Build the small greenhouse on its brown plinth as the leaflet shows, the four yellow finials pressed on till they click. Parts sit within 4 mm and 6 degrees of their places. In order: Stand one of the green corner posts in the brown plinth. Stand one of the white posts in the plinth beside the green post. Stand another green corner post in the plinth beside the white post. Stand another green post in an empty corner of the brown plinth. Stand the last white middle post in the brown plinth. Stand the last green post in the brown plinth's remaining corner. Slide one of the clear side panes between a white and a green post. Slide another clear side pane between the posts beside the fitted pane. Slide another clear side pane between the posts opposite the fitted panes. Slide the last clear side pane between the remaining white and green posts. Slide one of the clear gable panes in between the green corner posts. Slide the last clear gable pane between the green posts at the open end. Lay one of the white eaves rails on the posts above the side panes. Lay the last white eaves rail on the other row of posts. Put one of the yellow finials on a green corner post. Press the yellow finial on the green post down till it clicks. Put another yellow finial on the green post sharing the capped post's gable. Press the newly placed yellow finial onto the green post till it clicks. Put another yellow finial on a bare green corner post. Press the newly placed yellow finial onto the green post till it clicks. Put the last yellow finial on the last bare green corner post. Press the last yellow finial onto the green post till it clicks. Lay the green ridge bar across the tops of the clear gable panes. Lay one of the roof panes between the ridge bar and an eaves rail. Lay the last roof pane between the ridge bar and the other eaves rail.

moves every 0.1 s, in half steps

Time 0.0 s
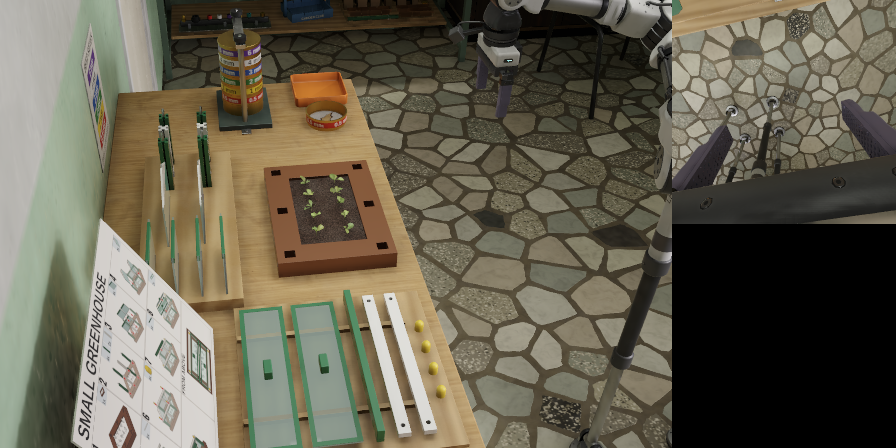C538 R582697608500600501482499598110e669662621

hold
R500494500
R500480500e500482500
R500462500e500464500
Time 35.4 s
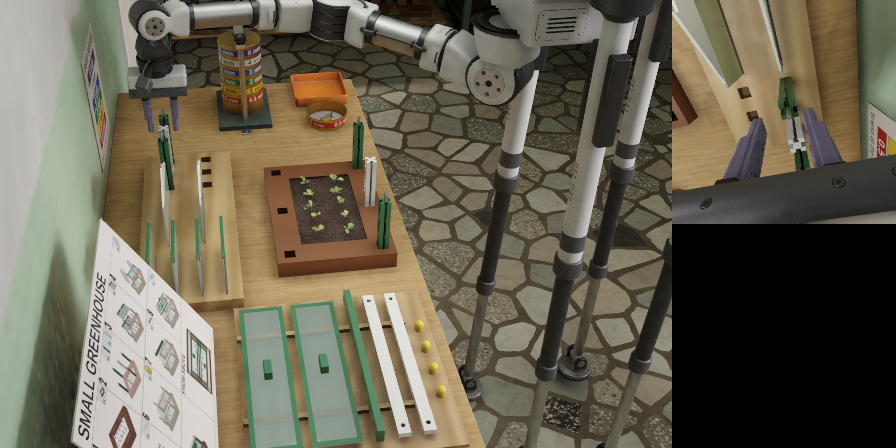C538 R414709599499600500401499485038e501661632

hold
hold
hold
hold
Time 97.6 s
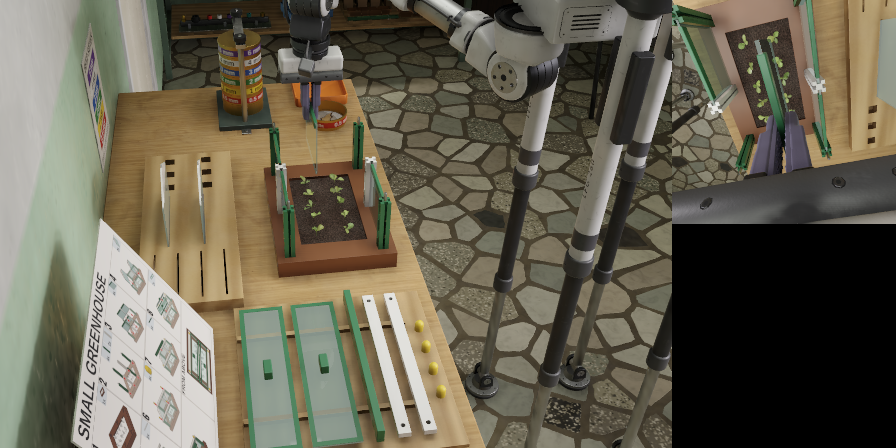C538 R493688577498600501402498483005e531649657

R580506581e600484576
R579506580e603492571
R578508575e598514565
R572508572e594526558
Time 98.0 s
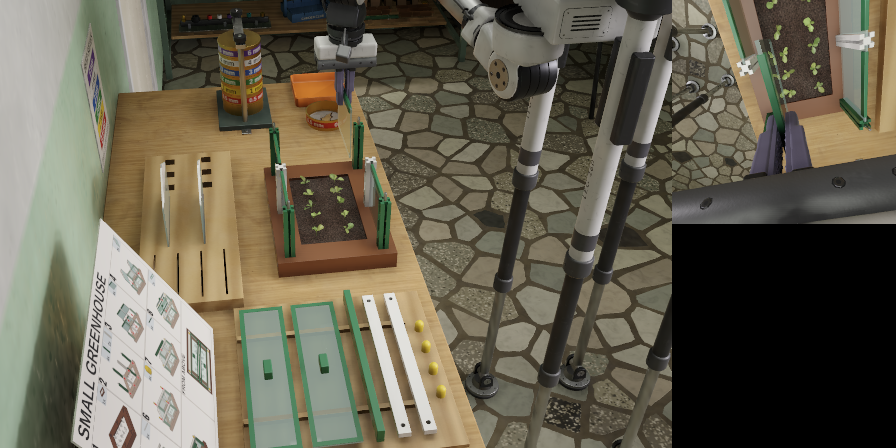C538 R509689593498600501402498483005e551648672

R557506559e587504542
R542504543e577486527
R522502521e546480512
R508500506
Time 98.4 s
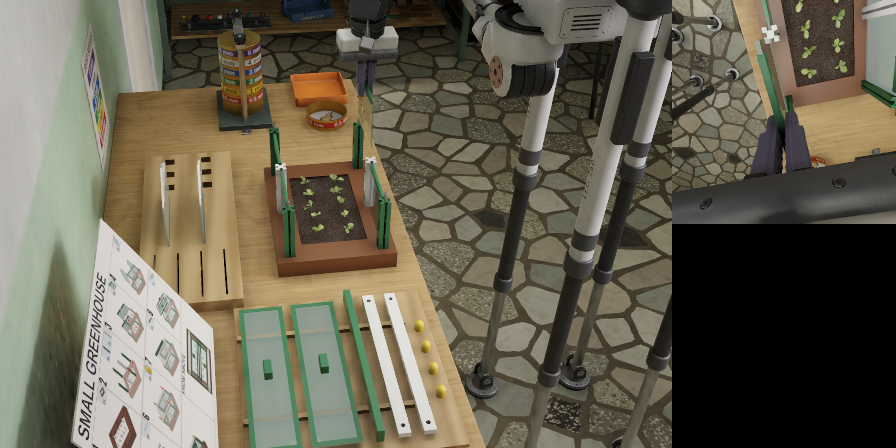C538 R518690602499600501402499483005e565647678

R500500500
hold
hold
R500502500499500501500
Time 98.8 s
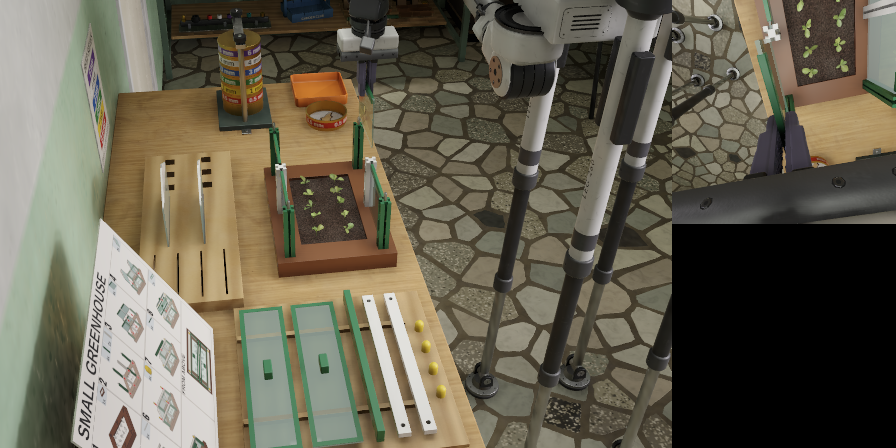C538 R518690602499600501402499483005e566647678

R500506500499502501500
R500510500
R500512500500502500500
R500512500500502500500
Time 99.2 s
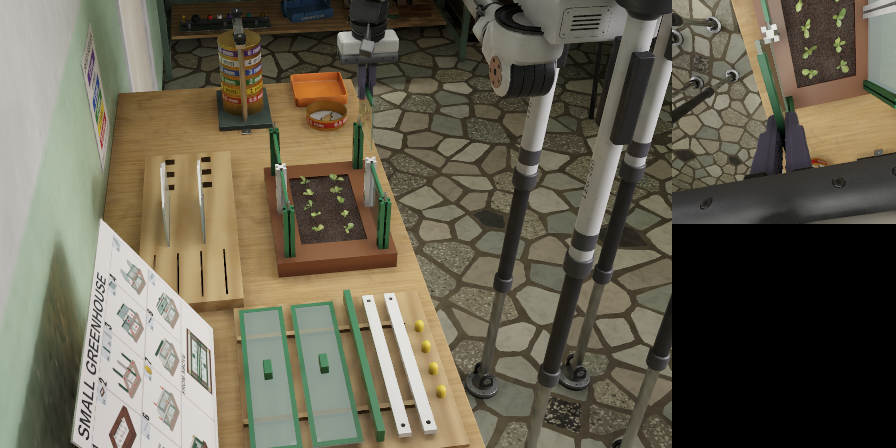C538 R518692602498600500401498484005e566648678

R500512500
R500512500499502501500
R500512500
R500512500
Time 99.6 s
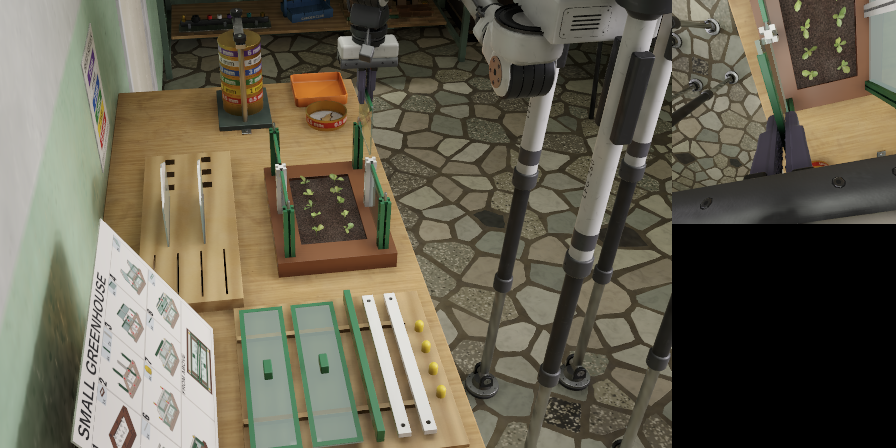C538 R518694603498600500401498485005e566650679

R500512500
R500512500
R500512500
R500510500
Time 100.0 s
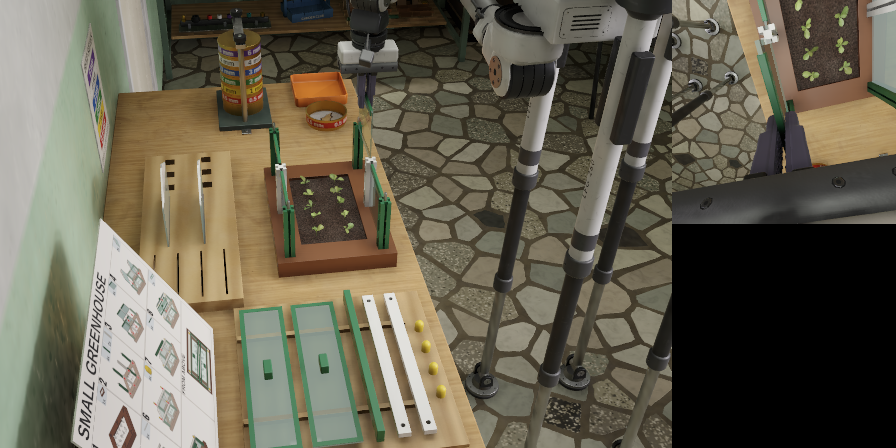C538 R518697602498600500401498485005e566651679

R500506500
hold
hold
R500522500e503500500
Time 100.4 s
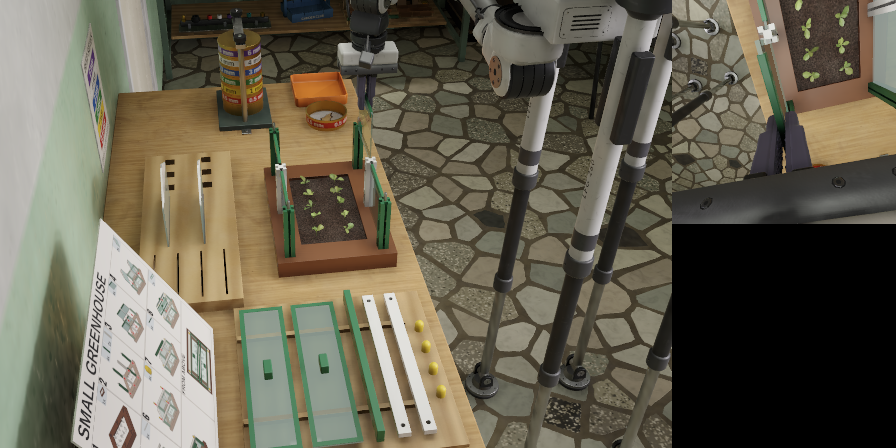C538 R518698602498600500401498485005e566651679

R500544500e500514503
R500564500e498524504
R500572500
R500576500
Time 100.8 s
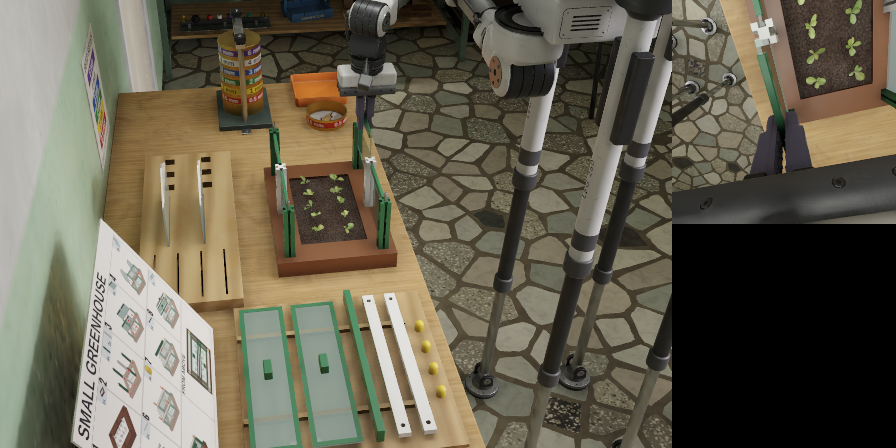C538 R518711603498600500401498485005e566656680

R500572500
R500562500
R500548500
R500526500
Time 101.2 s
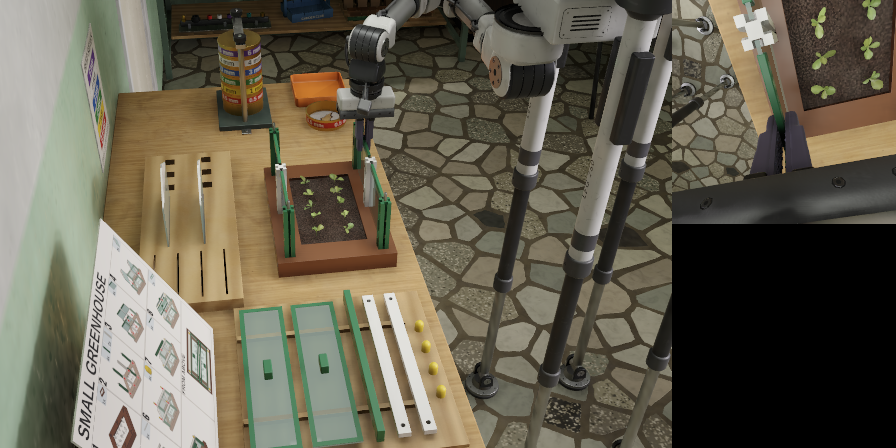C538 R517723603498600500401498485006e565663681

hold
hold
R500500500
hold
hold
hold
R500500500500500500517
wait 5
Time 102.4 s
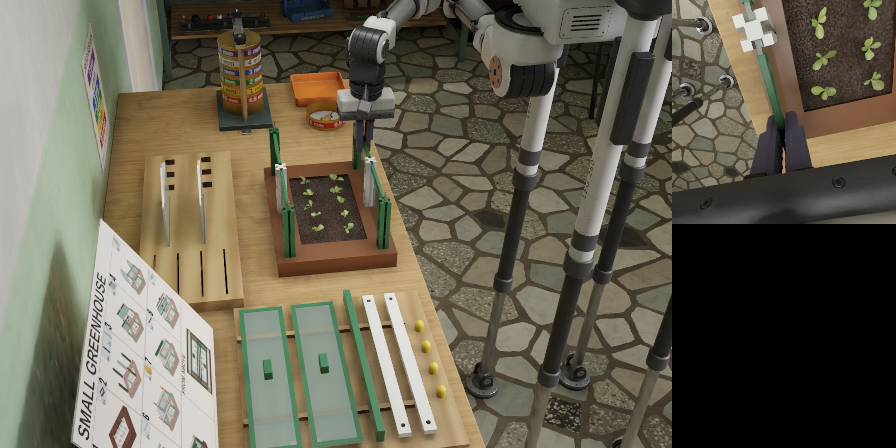C538 R517723603498600500401498485009e565663681

hold
hold
hold
R500482500
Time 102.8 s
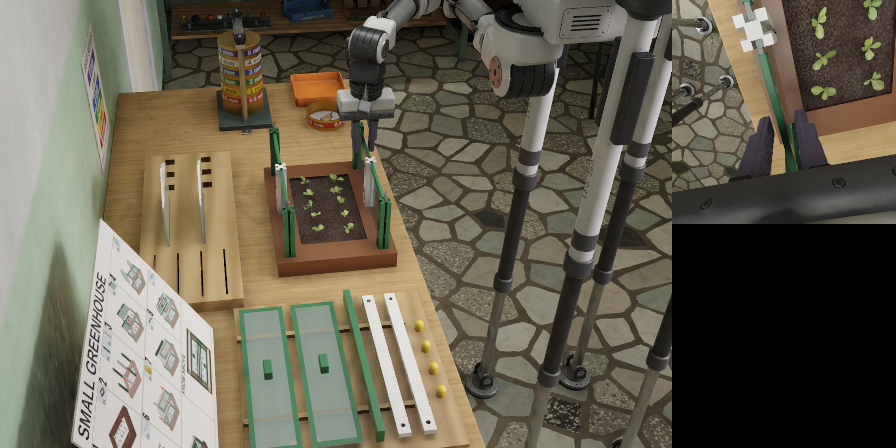C538 R517722603498600500401498485022e565663681

R500460500
R494432500
R486416497e491458490
R455428487e461458479
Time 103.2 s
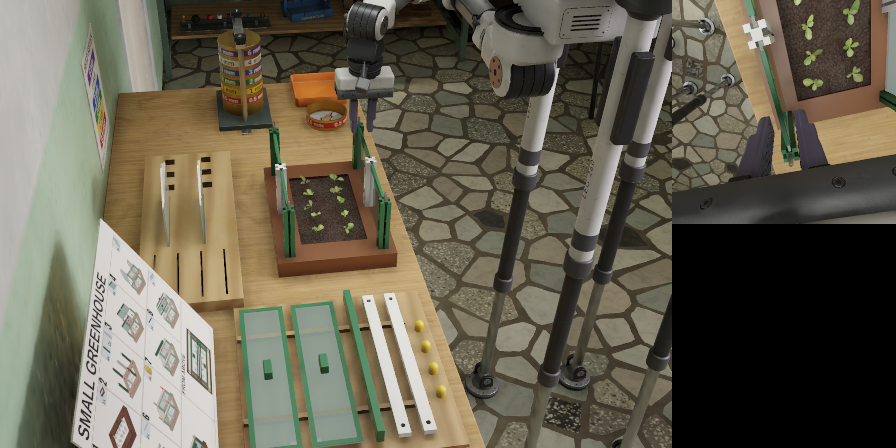C538 R516708602498600500401498485022e564658680

R420458476e431472469
R396488470499500499500e413486458
R389502469e411496454
R389506469500500500500e414500451
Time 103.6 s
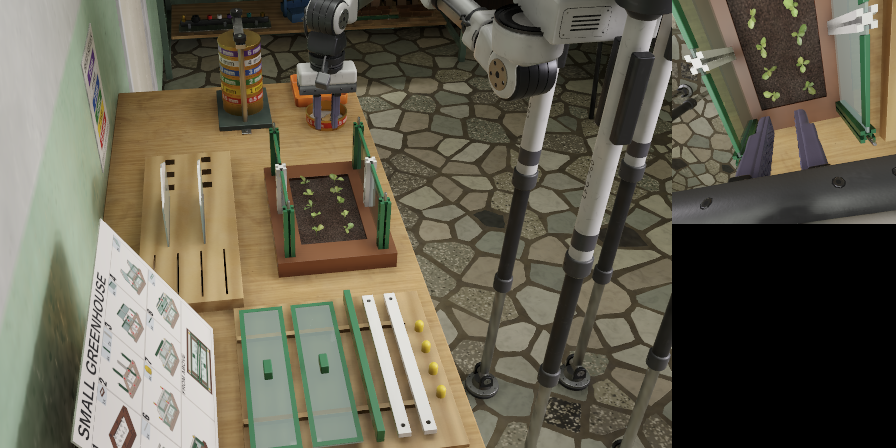C538 R495705596499600499401499485022e549654672

R389506469e419500447
R388508470e423504446
R389508469e426510443
R389508469e429506438
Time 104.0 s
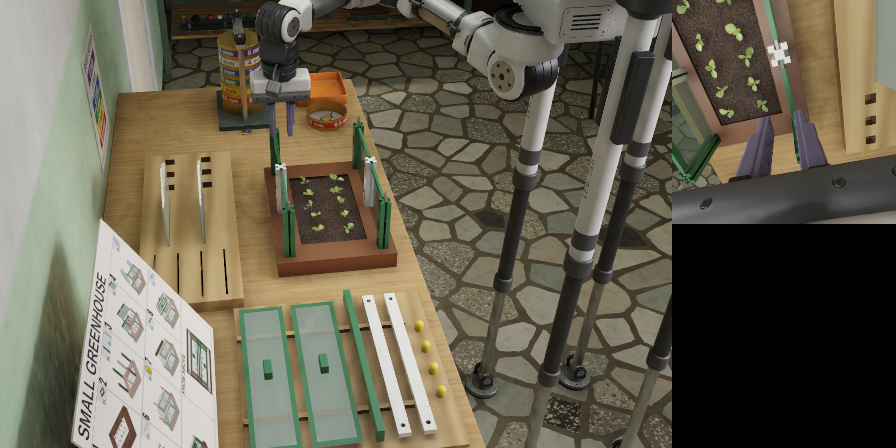C538 R473706590499600499401499485022e533655661

R389508469e433506434
R388508470e435508429
R388508470e438508424
R392508472
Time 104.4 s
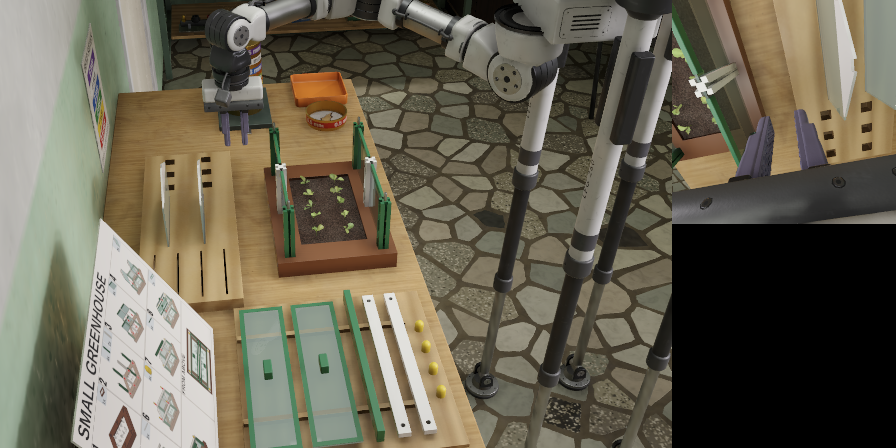C538 R451708583499600499401499485022e520656647

R398508472
R416506477
R436506483
R462504491
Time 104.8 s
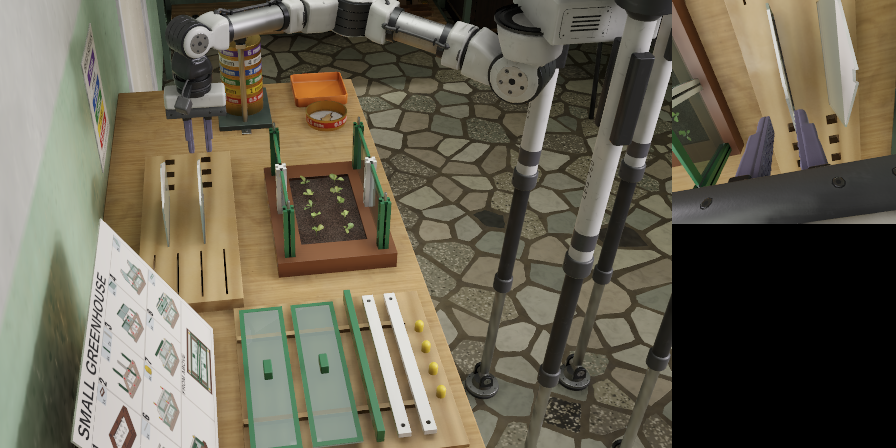C538 R436708579499600499401499485022e511659632

hold
hold
hold
R502508482e499494493
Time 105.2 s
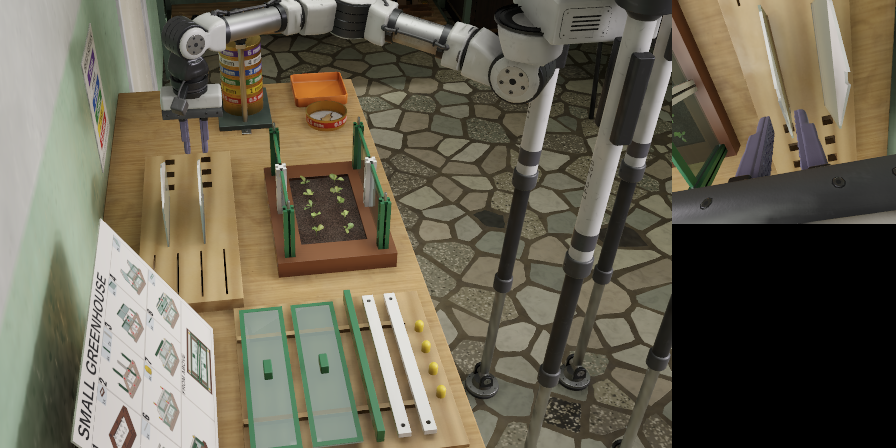C538 R435709578498600499401498485022e510659630

R504520466
R506536465
R504550478
R502552490
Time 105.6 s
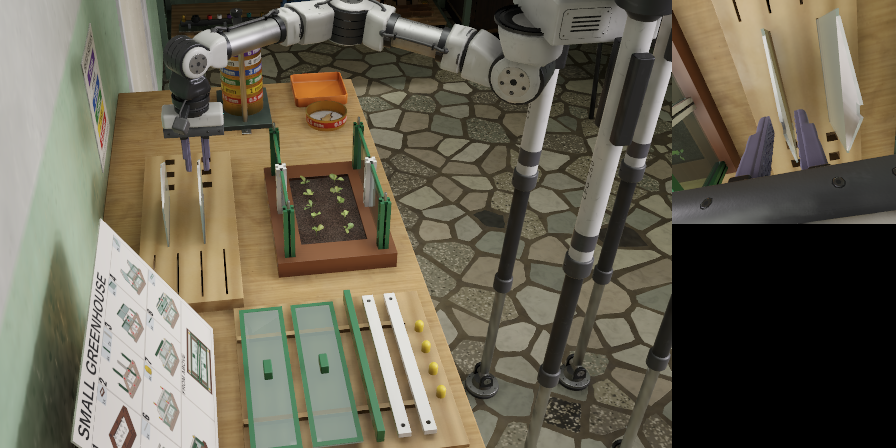C538 R436716572498600499401498485022e509661628

R502542496
R500524500
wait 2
R500500500500500500478
hold
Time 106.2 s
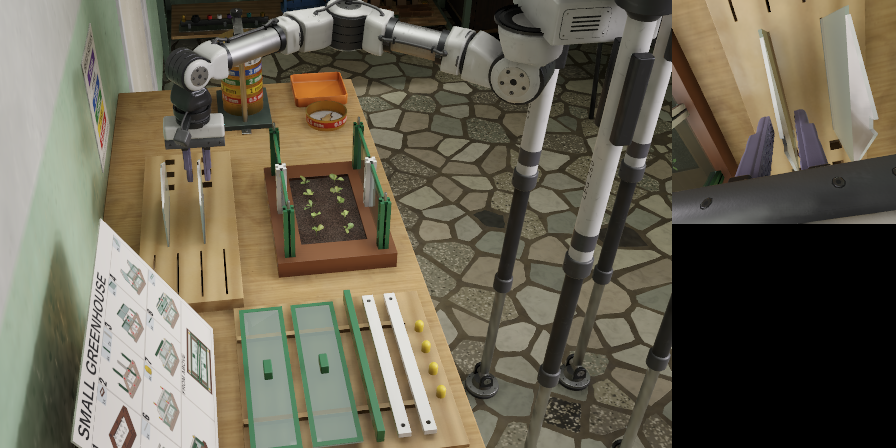C538 R436721572498600499401498485022e508665628

hold
hold
hold
hold
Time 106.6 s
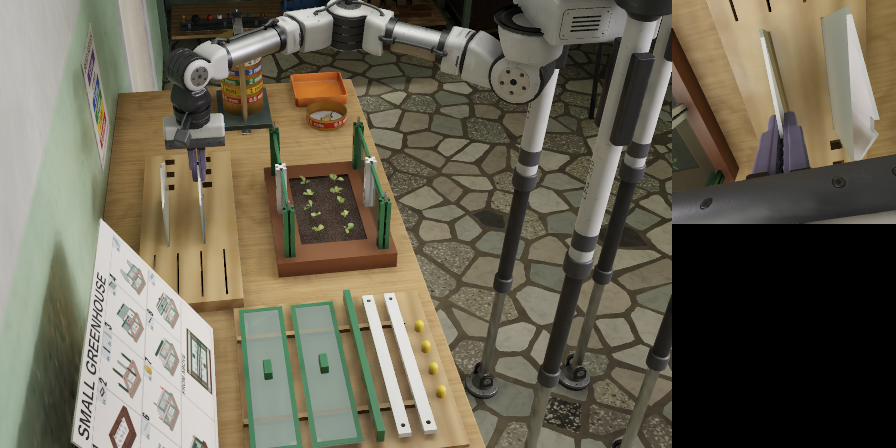C538 R436721572499600499401499485003e508665628

hold
hold
R499476499
R499450499e503468497
R499418499
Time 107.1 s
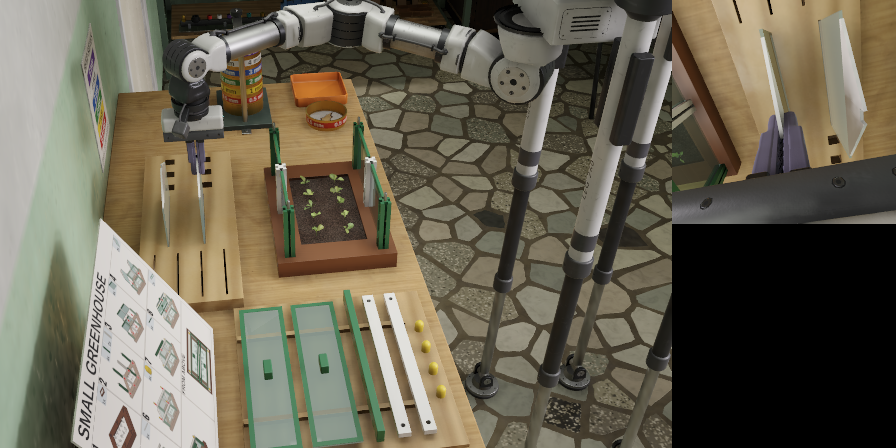C538 R436715572499600500401499485003e508662627

R500400503
R503388503500502500500
R508388506500506500500e507444490
R522400515500518500500e517446509
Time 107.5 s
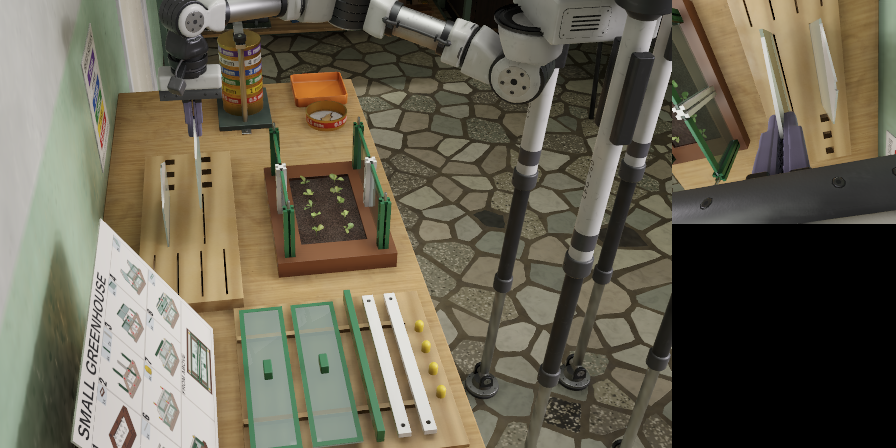C538 R437693573498600499401498488003e510652626

R537416528500530500500e526452531
R549440536500536500500e532462547
R551462537500538500500e535472552
R552478536501540499500e533482551
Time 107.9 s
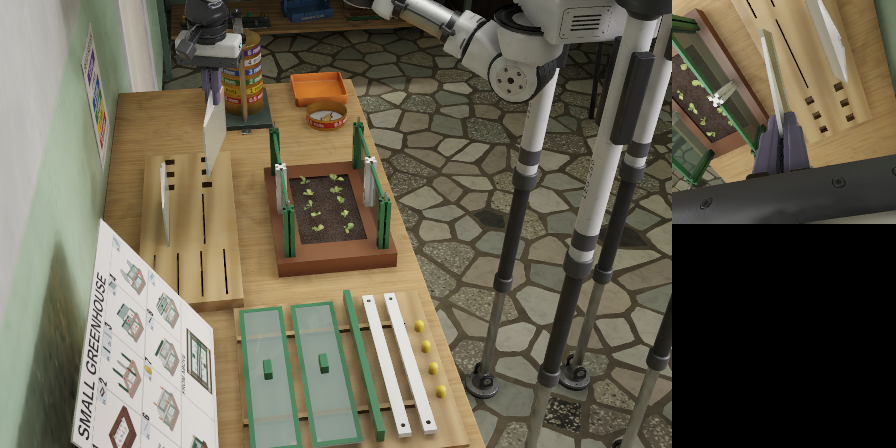C538 R445682579497600500400497510003e516644634

R551486535500540497500e535486550
R549490536499540499500e539484551
R551492537500540500500e542484551
R551492537500540500500e543484547
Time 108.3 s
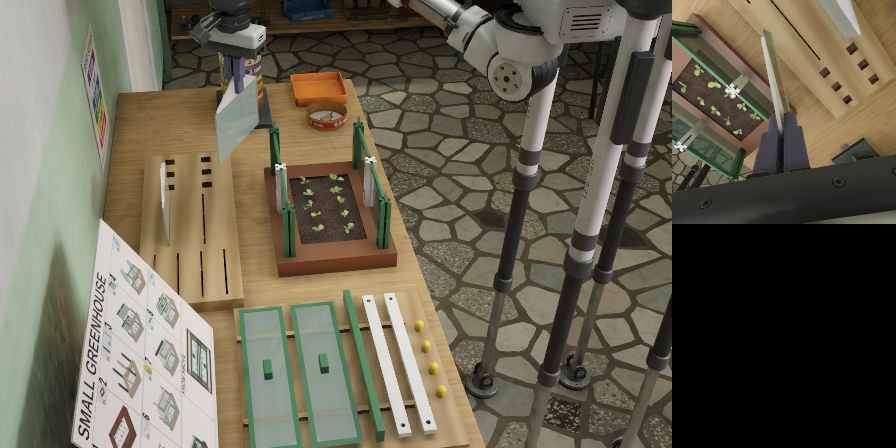C538 R457680587498600500409498540003e523641645

R552492536499538499500e543486544
R549492536499538499500e545486543
R549492536500540500500e546484542
R551492537500540500500e548482537
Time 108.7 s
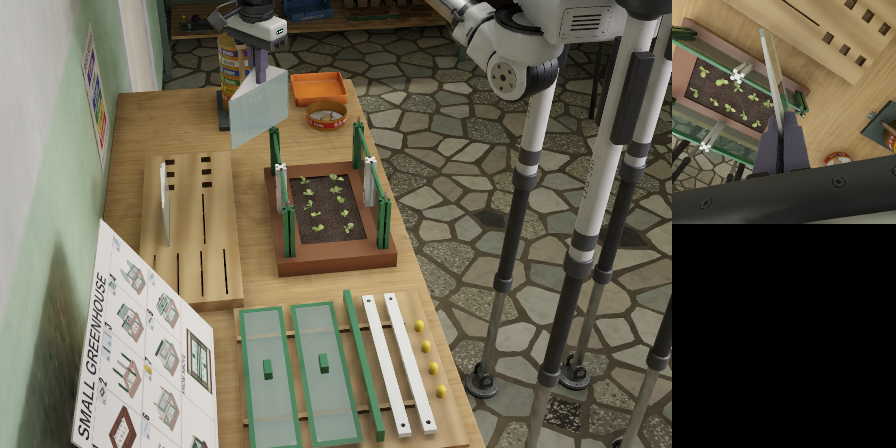C538 R467678595497600500423498564003e533638654

R552492536500540500500
R552492536499538499500
R551492535499538499500
R549490536500540497500
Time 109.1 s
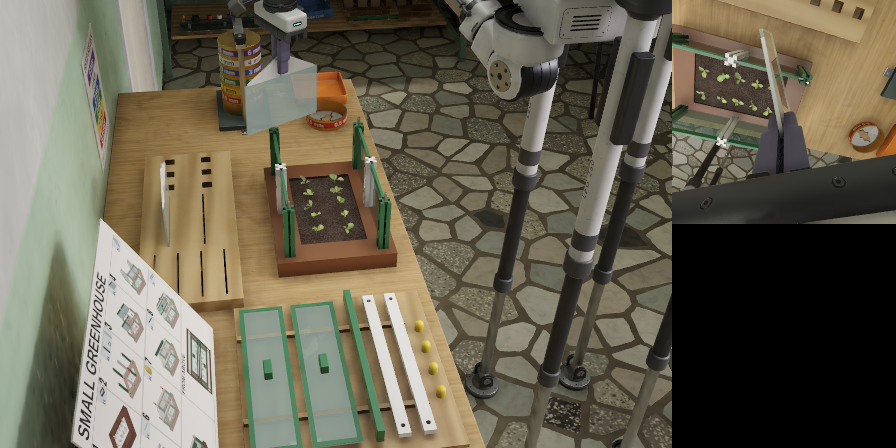C538 R477677602498600500443499582003e543635661

R549492536501540499500e544506533
R549492536500540500500e545512534
R549494536500538500500
R549496536500540500500
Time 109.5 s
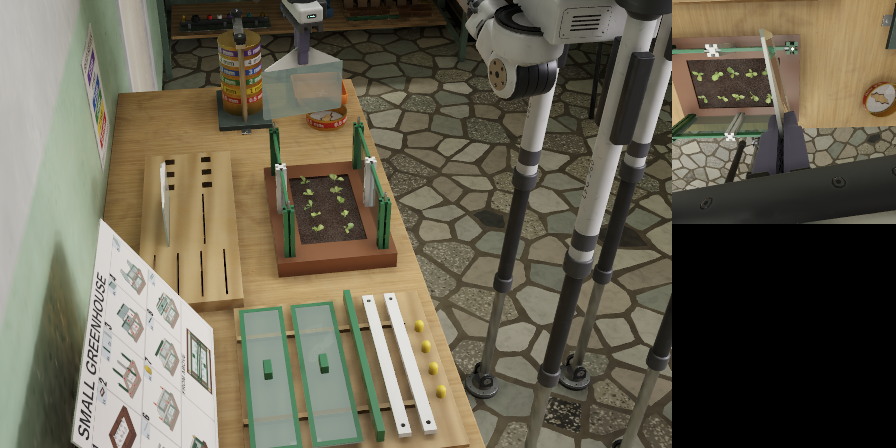C538 R488675609498600501468499595003e553636668

R545504532500538500500
R532522523499524499500
R515534511
R503528503
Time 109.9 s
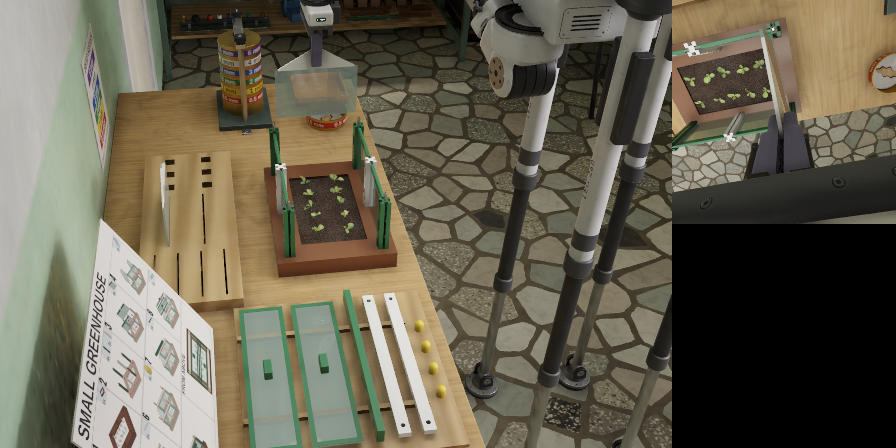C538 R493680613498600500482499598003e561637672

R500512500
hold
hold
R500502500e503492497
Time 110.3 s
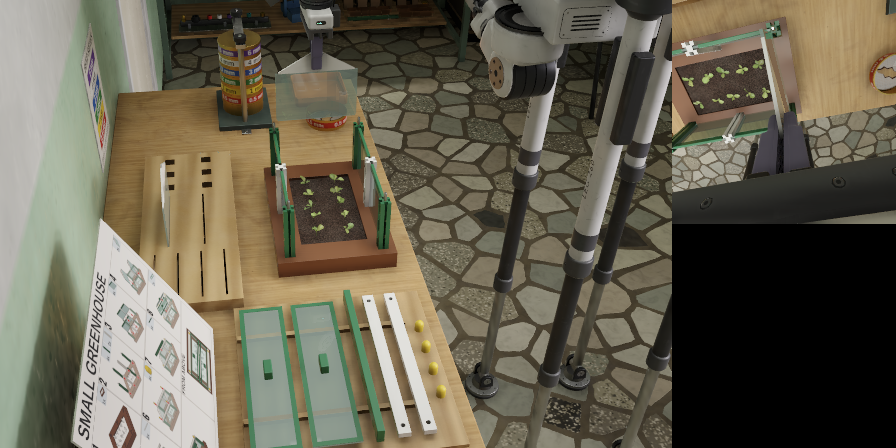C538 R493681613498600500482499598003e561638672

R500506500500502500500e503492497
R500510500e503498500
R500512500500504500500e499506501
R500512503e500506503
